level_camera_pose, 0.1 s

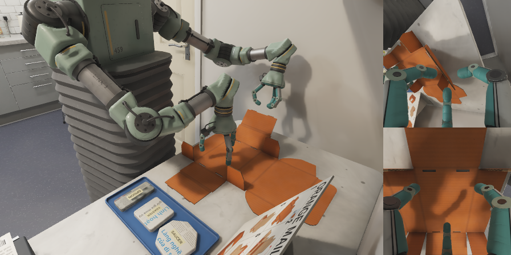R 100 482 687, 0 100 0, -27 0 96, 118, tips 0 -67 147, 58 33 147, -58 33 147. L 308 408 896, -26 93 -27, 65 37 66, 43, tips 0 30 133, 25 -15 133, -26 -15 133. Base. Camera 538, -1 49 87, 100 1 0
R525621422500600500473500596118t500500500i500500500m500500500 L577602474474593473565537566043t500500500i500500500m500500500 B500500500

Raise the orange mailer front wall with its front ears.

R525621418500600500474500597118 L578602470474593473566538566043 B494505504
